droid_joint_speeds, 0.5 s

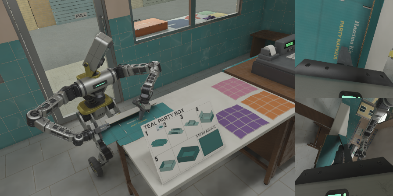R joints 98 64 -122 103 2 58 121, 388 -134 872, -11 98 -17, -59 7 80, 5. L joints 102 34 -100 92 113 -71 -45, 468 73 857, -4 -34 -94, -99 14 -1, 0. Torso joints 266. Base. Camera 1429 -540 1732, -69 49 -54, 63 77 -10

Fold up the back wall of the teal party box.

[0.07, 0.20, 0.09, 0.29, -0.26, -0.28, -0.34, 0.96, 0.00, 0.00, 0.00, 0.01, 0.00, 0.00, 0.00, 1.00, 0.001, 0.000, 0.000, 0.000]
